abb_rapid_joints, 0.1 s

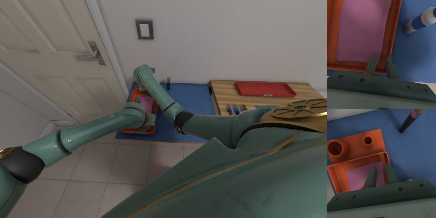R joints 42 -2 -8 76 120 128 -7, 580 -241 48, 18 -27 -95, -59 -80 12, 26. L joints 72 3 -95 93 72 -80 83, 411 -123 46, 23 -31 -92, -59 -80 13, 26. Torso joints 331. Base. Camera 131 -39 558, 50 -31 -81, -53 -85 0
T_ROB_R: MoveAbsJ [41.8,-2.0,-8.3,76.2,119.7,128.1,-6.7], vmax, fine, tool0;
T_ROB_R: g_MoveTo 26.1;
T_ROB_L: MoveAbsJ [71.6,3.2,-94.7,93.0,72.2,-80.4,83.4], vmax, fine, tool0;
T_ROB_L: g_MoveTo 25.8;
Set_torso [331.0];
Set_base [0.0,0.0,0.0];

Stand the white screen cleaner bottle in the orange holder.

T_ROB_R: MoveAbsJ [41.3,1.2,-10.5,85.1,116.7,139.2,-17.0], vmax, fine, tool0;
T_ROB_L: MoveAbsJ [75.2,6.0,-92.9,98.7,76.9,-84.2,85.9], vmax, fine, tool0;
Set_base [0.0,-0.1,0.0];
